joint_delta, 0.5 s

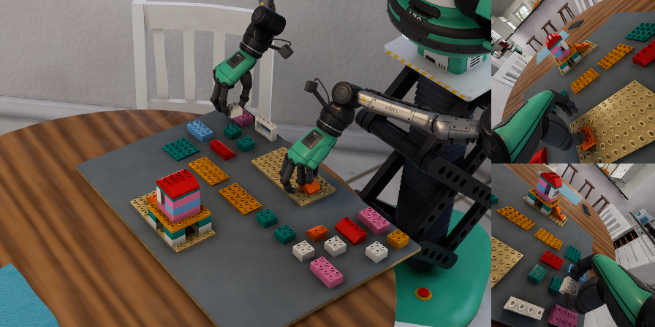R joints 105 68 -120 126 39 -58 81, 469 -225 86, 0 0 -100, 100 -6 0, 27, tips 15 26 124, 23 68 125, 6 68 126, -10 43 56, -22 42 51. L joints 71 39 -86 112 31 -76 78, 488 60 54, -3 -1 -100, -100 2 3, 38, tips 17 -21 125, 24 -74 126, 6 -75 125, -10 -41 66, -21 -39 60. Torso joints 234. Base. Camera 1375 1079 1162, -46 -64 -62, -81 58 1

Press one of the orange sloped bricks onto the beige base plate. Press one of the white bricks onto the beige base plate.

R500500500500501500500485t500509498i500495499m500496499r500499500l500500501 L493514496564471457536501t499501499i500500500m500499500r500500500l500500500 B500500500
